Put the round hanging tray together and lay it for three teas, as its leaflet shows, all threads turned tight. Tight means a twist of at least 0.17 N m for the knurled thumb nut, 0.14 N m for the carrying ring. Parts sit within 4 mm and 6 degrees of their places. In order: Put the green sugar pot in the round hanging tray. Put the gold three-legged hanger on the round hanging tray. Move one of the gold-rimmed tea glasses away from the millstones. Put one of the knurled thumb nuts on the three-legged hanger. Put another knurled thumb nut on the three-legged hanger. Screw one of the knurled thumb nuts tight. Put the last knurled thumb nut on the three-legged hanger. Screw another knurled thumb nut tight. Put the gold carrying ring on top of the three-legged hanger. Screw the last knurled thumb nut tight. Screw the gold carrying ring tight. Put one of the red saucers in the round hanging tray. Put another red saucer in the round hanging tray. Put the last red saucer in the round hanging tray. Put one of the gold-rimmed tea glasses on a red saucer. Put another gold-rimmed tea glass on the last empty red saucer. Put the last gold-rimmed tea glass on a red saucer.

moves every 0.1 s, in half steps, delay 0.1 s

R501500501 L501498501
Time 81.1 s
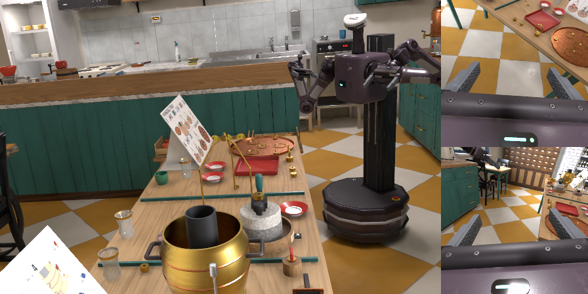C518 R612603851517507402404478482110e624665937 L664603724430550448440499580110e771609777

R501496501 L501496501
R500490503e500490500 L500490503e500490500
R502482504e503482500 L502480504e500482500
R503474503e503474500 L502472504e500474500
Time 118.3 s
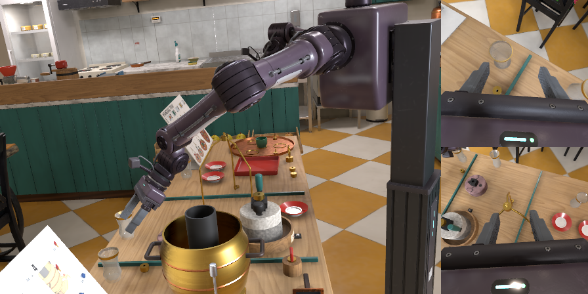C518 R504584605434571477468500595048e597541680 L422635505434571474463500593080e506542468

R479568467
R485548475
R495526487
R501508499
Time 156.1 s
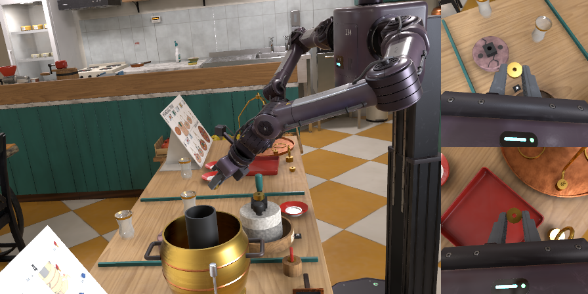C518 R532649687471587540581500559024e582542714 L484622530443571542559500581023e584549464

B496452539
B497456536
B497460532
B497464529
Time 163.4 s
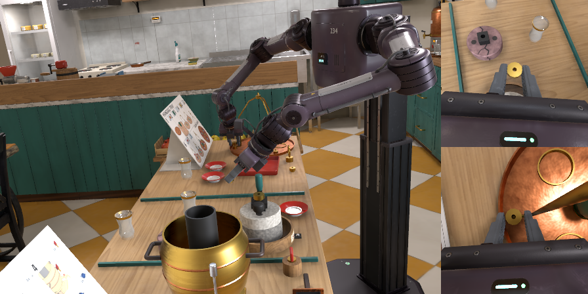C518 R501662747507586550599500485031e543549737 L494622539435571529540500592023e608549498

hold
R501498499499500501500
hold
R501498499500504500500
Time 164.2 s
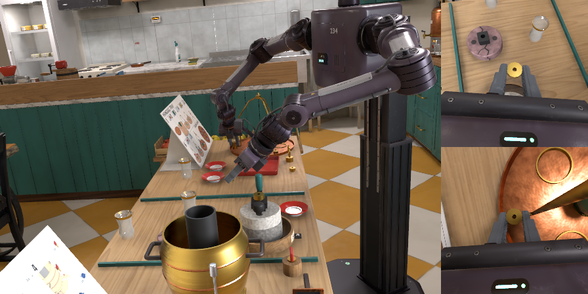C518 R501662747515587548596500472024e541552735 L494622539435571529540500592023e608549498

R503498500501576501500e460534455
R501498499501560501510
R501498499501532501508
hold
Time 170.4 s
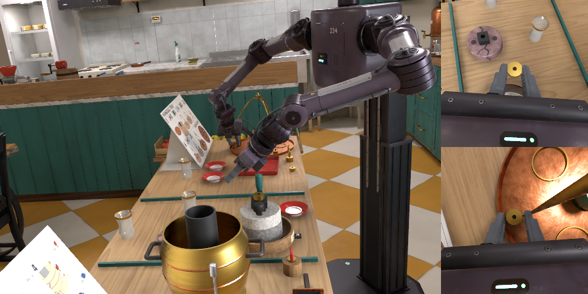C518 R501661747512587548597500475031e542550736 L494622539435571529540500591023e608548498

R500498500500490500500
hold
hold
hold
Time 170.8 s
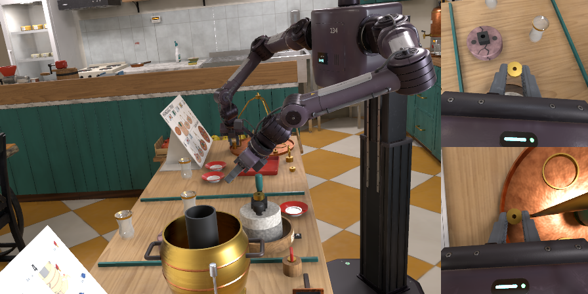C518 R500661747505587550600499490023e544548738 L494622539436571529540500591023e607549498

R503500500500504503491
R503500500500524503500
R503500500500548500500
R501500501500570500500
R501500501500582500500
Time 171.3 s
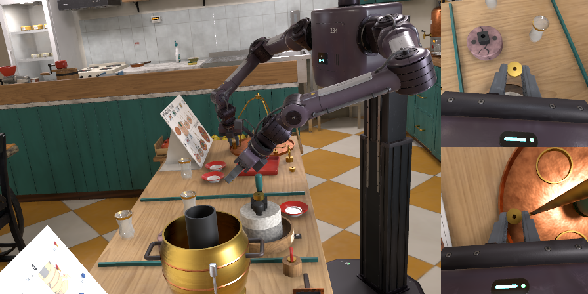C518 R500661747514587548596500472022e541551735 L494622539435571529540500592023e608549498

R503500500500576500500
R503500500500560500510
R504500498500534500509
hold
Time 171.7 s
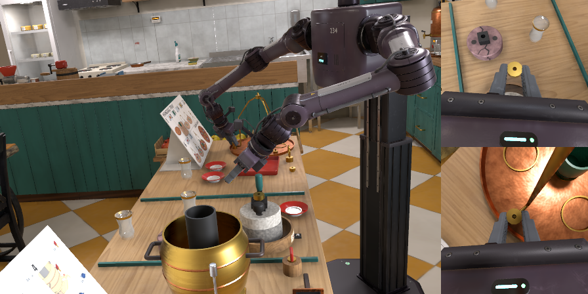C518 R500661747538587533567499426022e534560727 L494622539436571529540500592023e608548498

hold
hold
R503498500
R503496500501496501500
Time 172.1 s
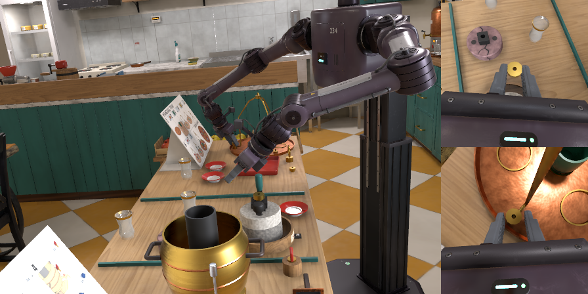C518 R501662747539587531563499423031e534560726 L494622539435571529540500592023e608549498

R503496500501476501500
R503498500500452500500
R501498501499430501500
R501498501499418501500
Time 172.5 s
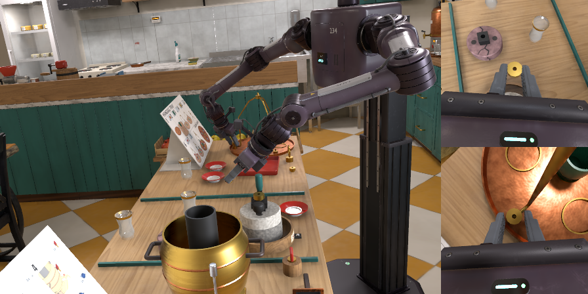C518 R500662747532587538577500436031e536558729 L494622539436571529540500591023e608548498

R504498498500424500500
R503498497501442501485
R501498499500468500500
hold
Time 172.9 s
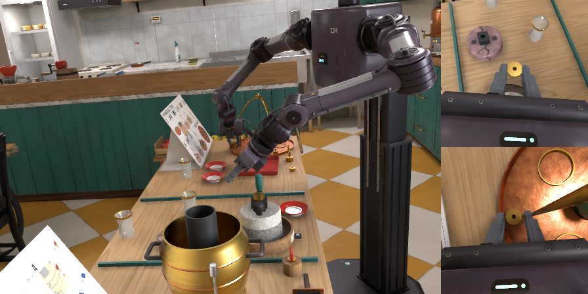C518 R500661747507587550599500485031e543549737 L494622539435571529540500592023e608548498

R501498499
hold
hold
R503498500500504503500
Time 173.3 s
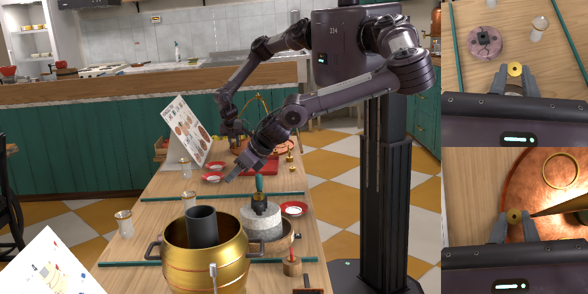C518 R500662747506587550599499490023e544549738 L493622539436571529540500591023e608549498

R503498500500524503500
R503498500500548500490e474528476
R501498501500570500500
R501498499500582500500
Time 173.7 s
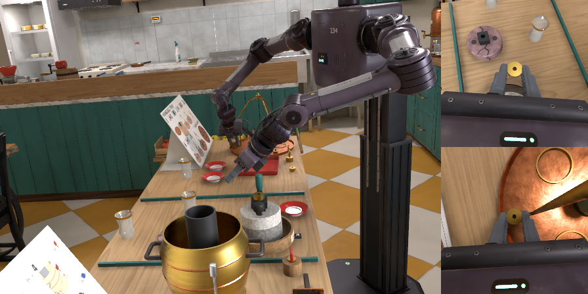C518 R501662747514587548596500471022e541551735 L494622539435571529540500592023e608549498

R501498499500576500500
R503498500500558500510
R504498498500532500509
hold
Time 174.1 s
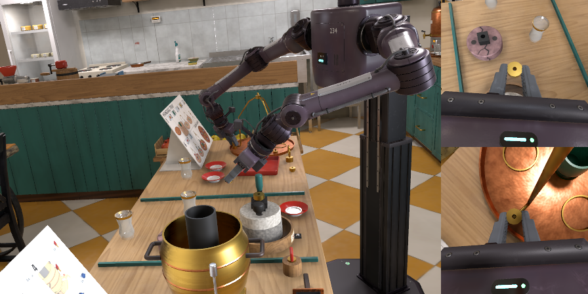C518 R500662747537587533567500425022e534559727 L494622539436571529540500591023e608548498

hold
hold
hold
hold
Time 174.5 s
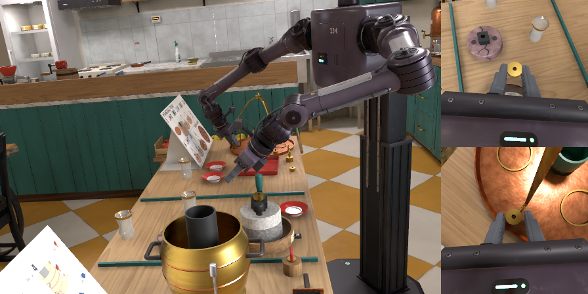C518 R501662747539587531563500423031e534560726 L494622539435571529540500592023e608548498

hold
R501496499501478501500
R500496497501450501500
R503496500501428501500
R503498500500418500500
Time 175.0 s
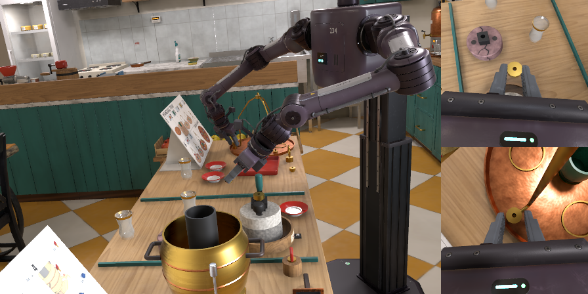C518 R500662747529587541581500441031e536557729 L494622539436571529540500591023e608549498

R504498498500426500500
R501498499500442500485
R501498499500466500500
hold
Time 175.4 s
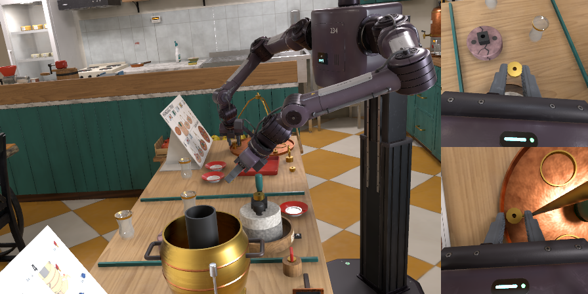C518 R500661747506586550599500488031e543549737 L494622539435571529540500592023e608549498

hold
R503498500
hold
hold
hold
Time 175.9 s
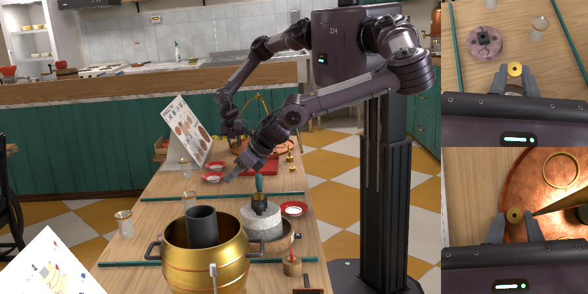C518 R500661747505586550599500490031e544548738 L494622539436571529540500591023e608549498

hold
hold
R501498499500504500500
R501498499500524500491
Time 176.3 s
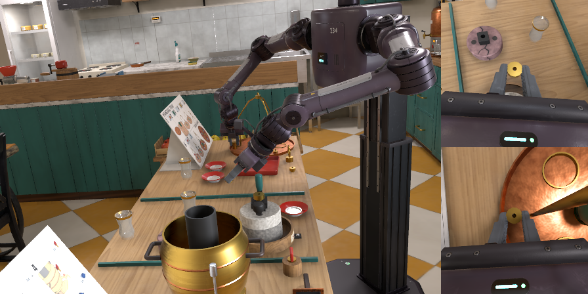C518 R500661747505586550599500490023e544548738 L494622539435571529540500592023e608549498

R503498500500548500500
R503498500500570500500
R501498499500582500500e460540455
R501498499500576500500
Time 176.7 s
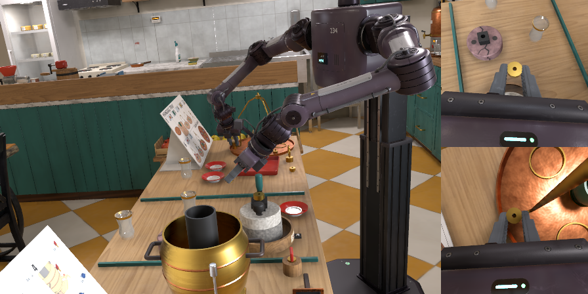C518 R500661747522586545590500457022e540554733 L494622539435571529540500592023e608549498

R503498497500558500510
R504498498500532503509
hold
R504498498500500500500
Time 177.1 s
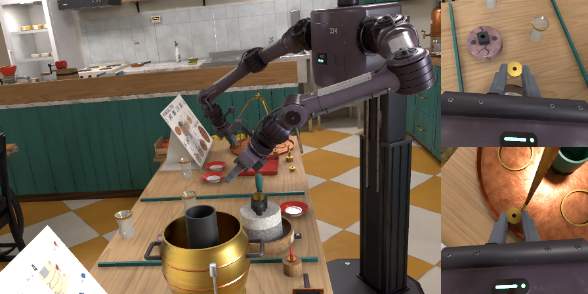C518 R500661747539587532563500422022e534559726 L493622539436571529540500591023e608549498

hold
hold
R503498500501496501500
R503498500500476500500
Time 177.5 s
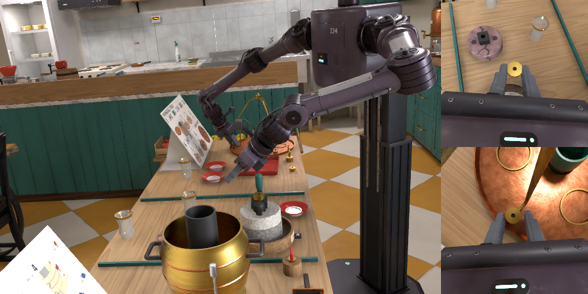C518 R500661747539587531563500422031e534560726 L494622539435571529540500592023e608549498

R501498501500452500500
R501496501501430501500
R503498500500416500500 L504498498
R504498498500424500500
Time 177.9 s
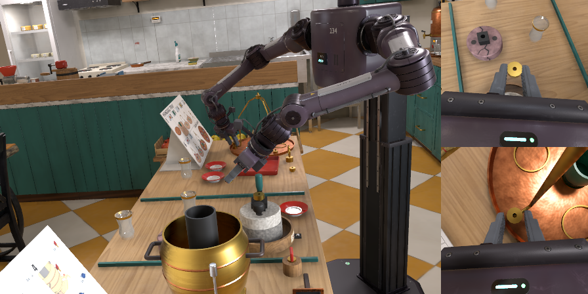C518 R500661747526586543585500448031e538555732 L494622539436571529540500591023e608549498

R504498498499442501485
R501498499499468501500
R501498499500490500500
hold
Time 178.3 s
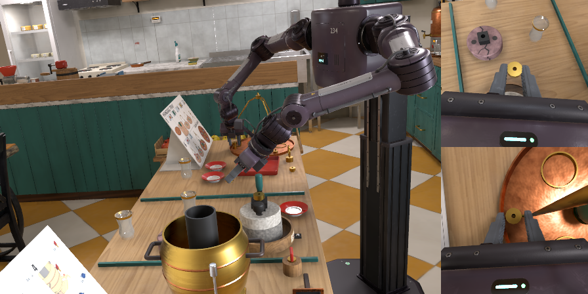C518 R501661747505587550599500489031e544548738 L494622539435571529540500592023e608549498

hold
hold
R501498499500504500500
R500498500500524500492
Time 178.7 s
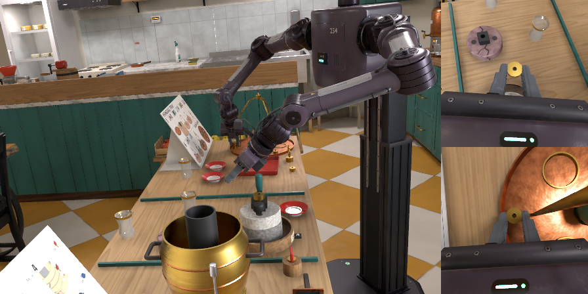C518 R501661747505587550599500489023e544548738 L494622539436571529540500591023e608549498

R500498500500548500500
R501498501501570501500
R501498499501582501500
R501498499500576500500
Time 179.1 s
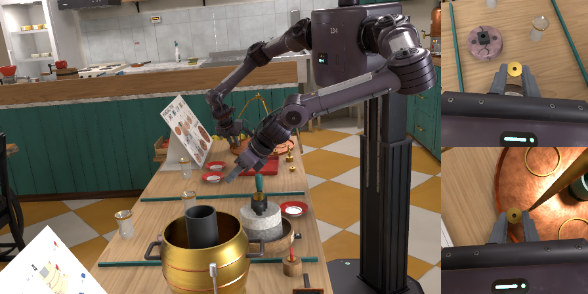C518 R500661747525586544587500450022e539554733 L494622539436571529540500592023e608549498

R503498497499560501510
R504498498500534503509
hold
hold
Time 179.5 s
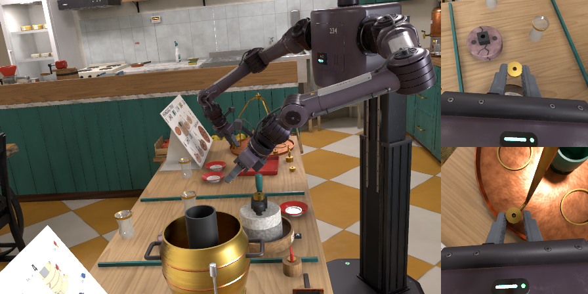C518 R500661747539587531563500422032e534560726 L494622539436571529540500592023e608549498

R503498500500496500500
R503498500500476500500
R503498500500452500500
R503496503501430501500e523464535
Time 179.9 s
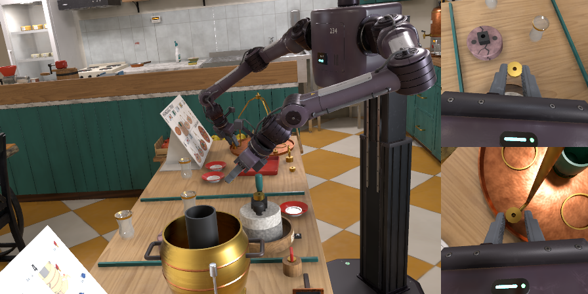C518 R500662747534587536573500431031e535559727 L494622539436571529540500592023e608549498

R503496500501418501500
R503498497500424500500
R504498498500442500485
R501498499500468500500
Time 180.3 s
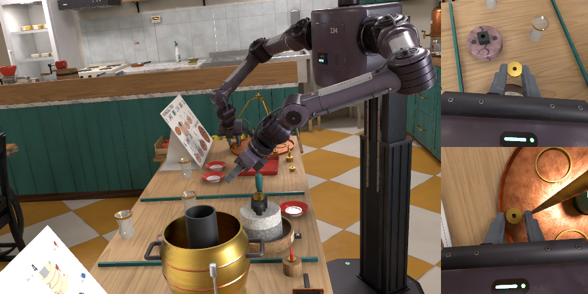C518 R500661747510586549598500481031e542550736 L494622539435571529540500591023e608548498

hold
hold
hold
hold
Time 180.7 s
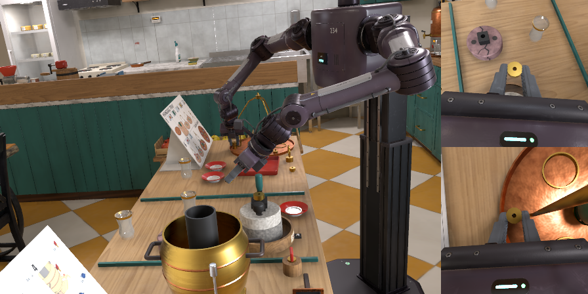C518 R501661747506586550599500490023e543548737 L494622539436571529540500591023e608549498

R501498499499504501500
R501498499499524501491
R501498499500548500500
R501498501500570500500
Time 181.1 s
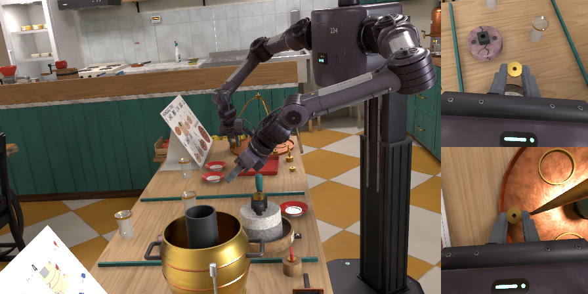C518 R500661747512587549597500477022e542549736 L494622539435571529540500592023e608549498

R503498500500582500500
R501498499500576500500
R503498497501558501510
R503498497501532501509
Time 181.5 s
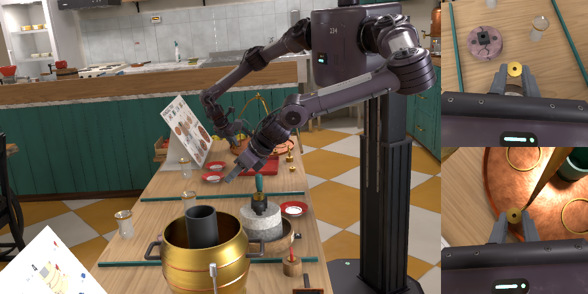C518 R500661747536586535570500428022e535558728 L494622539436571529540500591023e608549498

hold
hold
R504498498500500500500
hold
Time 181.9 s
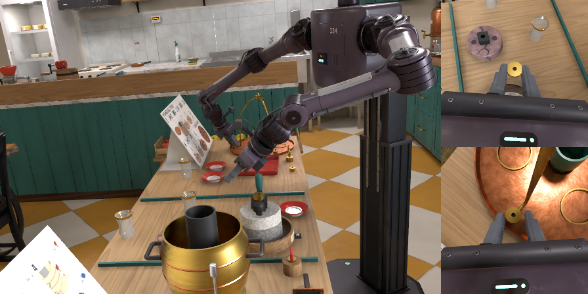C518 R500661747539587532563500423032e533560726 L494622539435571529540500592023e608548498

hold
hold
R503496500500476503500
R503496500500450503500
R504498501501428501500
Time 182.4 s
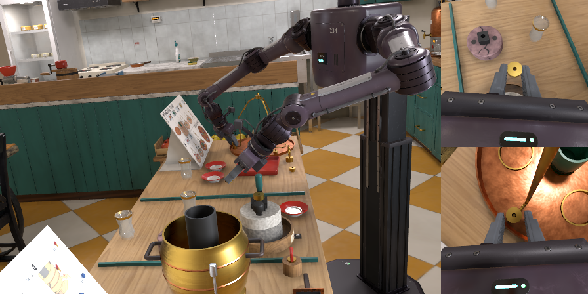C518 R500661747536587534569500427031e535559727 L494622539436571529540500592023e608549498

R503498500500416500500
R503498500500424500500
R503498500500442500485
R503498500500468500500
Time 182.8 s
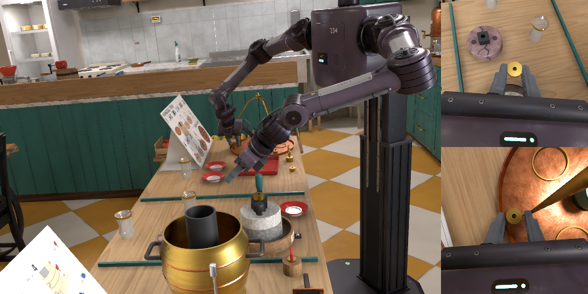C518 R500661747512587549597501476031e542551736 L494622539435571529540500591023e608548498

R501498499
hold
R501498499500500500500
hold
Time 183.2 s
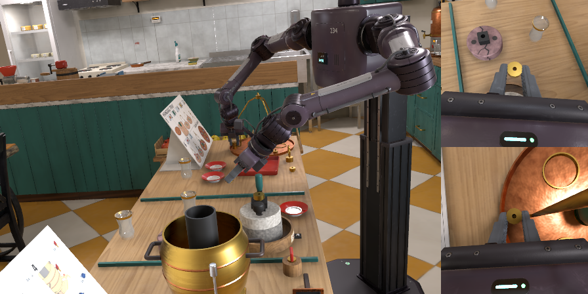C518 R501661747505587550599500490023e544548738 L494622539436571529540500591023e608549498

R503498500500504500491
R503498500500524500500
R503498500500548500500
R501498499500570500500
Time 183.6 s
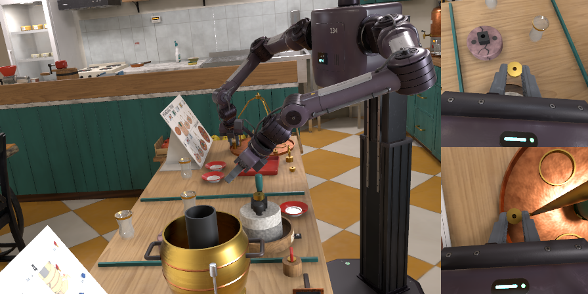C518 R501661747511587549597500477022e543549737 L494622539435571529540500592023e608549498

R501498499500582500500
R501498499499576501500e459532456
R503498497499560501510
R503498497500532500509
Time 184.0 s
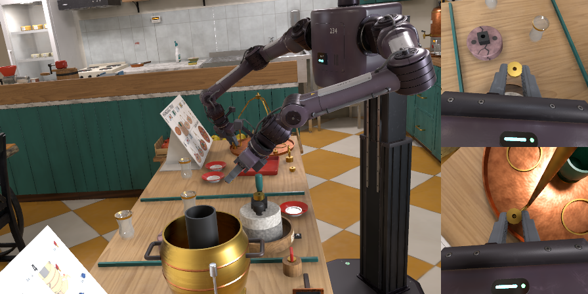C518 R500661747536587535570500429022e536557729 L494622539436571529540500592023e608549498

R503498497500510500500
hold
hold
hold
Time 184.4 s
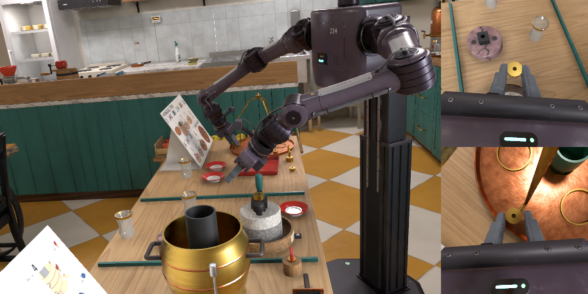C518 R501661747539587531563500422032e533559726 L494622539435571529540500592023e608549498

R503498500501496501500
R501498501501476501500
R503498503500452500500
R504498501500430500500
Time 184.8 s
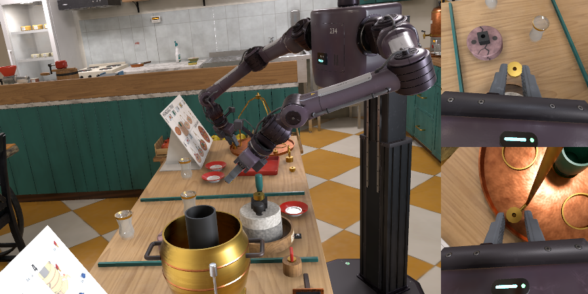C518 R500661747534587537573500431031e534558727 L494622539436571529540500592023e608549498

R503496500500416500500
R504496498500424500500
R504498498500442500485
R501500499499468501500
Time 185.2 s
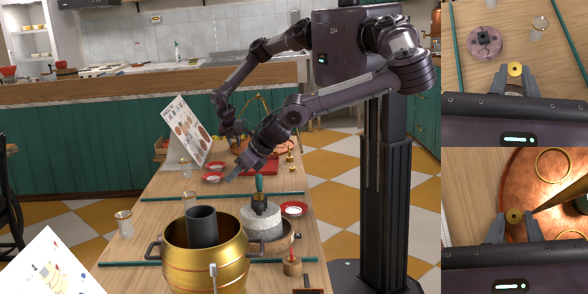C518 R501661747510586549598500481031e542550736 L494622539435571529540500592023e608549498

R503500500499490501500
R500498500
hold
hold
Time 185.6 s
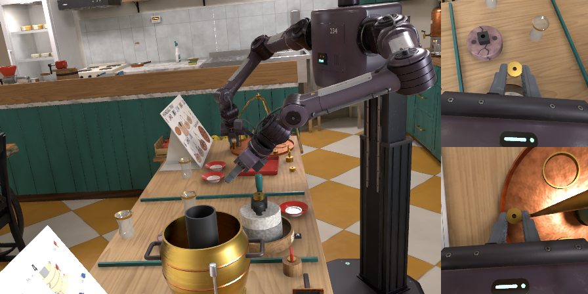C518 R501662747505587549599500490023e544548738 L494622539436571529540500592023e608549498

R503496500501504501500
R503496500501524501491
R501498499500548500500
R501498499500570500500
R501498499500582500500
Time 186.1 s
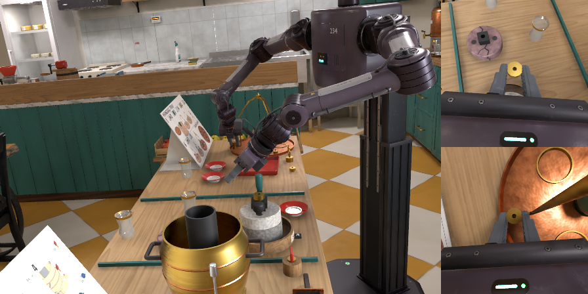C518 R501662747514587548596500471022e541551735 L494622539435571529540500592023e608549498

R501498499500576500500
R503496497500560500510
R503496497500532500509
R503496497500510500500
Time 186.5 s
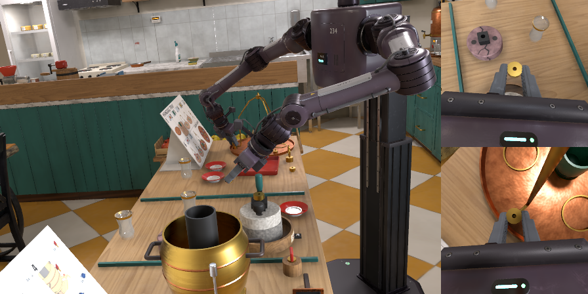C518 R501662747537587533567500425022e535559727 L494622539436571529540500591023e608549498

hold
hold
hold
hold
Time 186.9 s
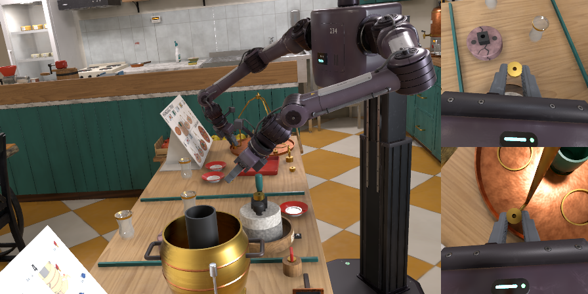C518 R501662747539587532563500422022e534560726 L494622539435571529540500591023e608549498

hold
R503498500500496500500
R503500500500476500500
R504498501501452501500
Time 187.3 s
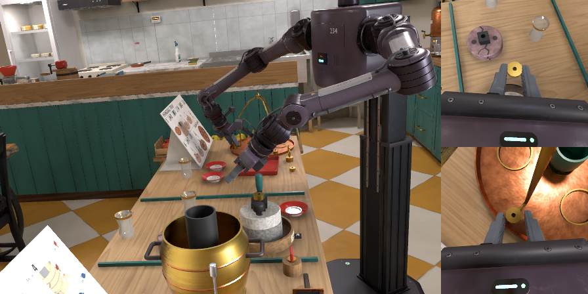C518 R500661747538587532564500423031e534560726 L494622539435571529540500592023e608549498

R503496503501430501500
R503498500500418500500
R504498498500424500500
R503498500499440501485
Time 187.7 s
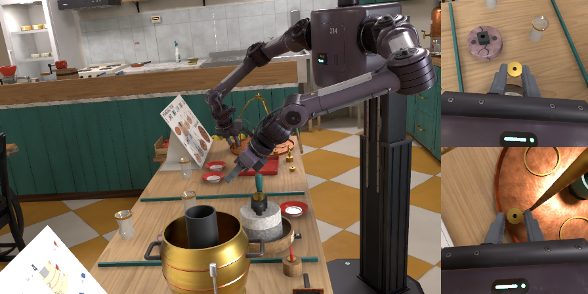C518 R500661747519586547593500463031e540553734 L494622539435571529540500591023e608549498

R501498499499468501500
R501498499500490500500
R501498499
hold
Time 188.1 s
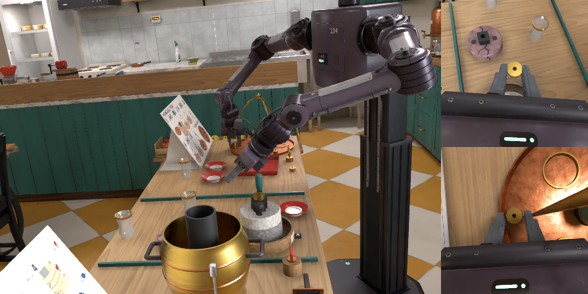C518 R501661747504587550600500490031e544548738 L494622539435571529540500592023e608549498

hold
R503498500500504500500
R503498500500524500491
R503498500500548500500
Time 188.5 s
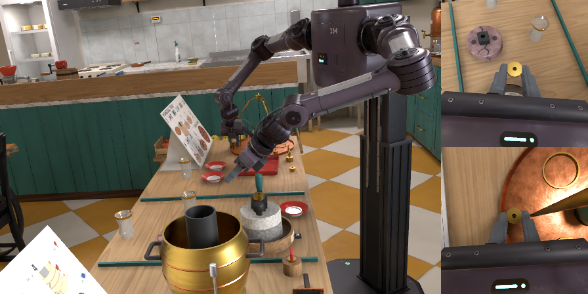C518 R501661747505587550599500489023e544548738 L494622539436571529540500592023e608549498

R500498500500570500500
R501498499500584500500
R501498499501576501500
R503498497501558501510
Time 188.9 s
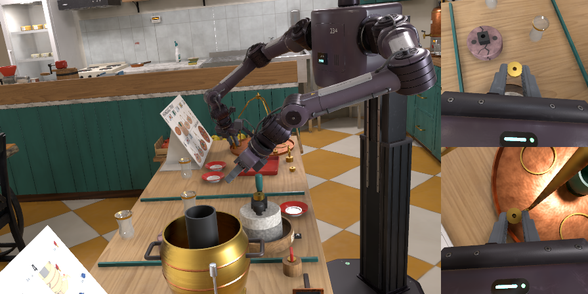C518 R501661747529587541582500443022e538556731 L494622539435571529540500592023e608549498

R503498497500532503509
hold
hold
R503498497500500500500
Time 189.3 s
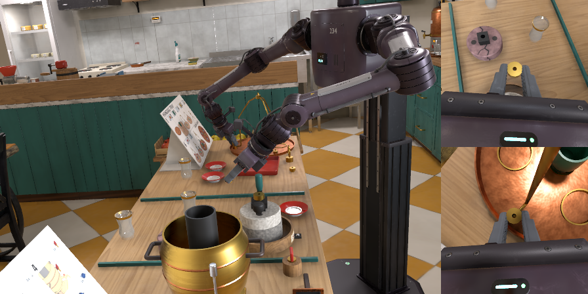C518 R500661747538587531563500422023e534560727 L494622539436571529540500591023e608549498

hold
hold
hold
hold
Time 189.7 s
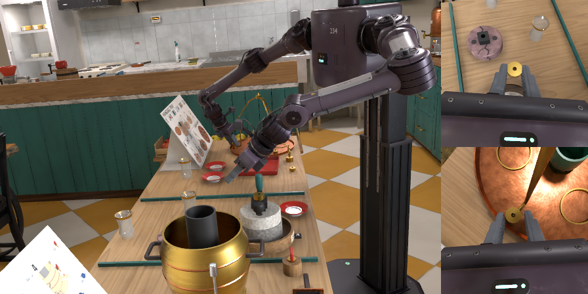C518 R500661747539587531563500422031e534560726 L494622539436571529540500592023e608549498

hold
hold
R503498500501476501500e503484511
R503498500503448500500
R504496501501428499500
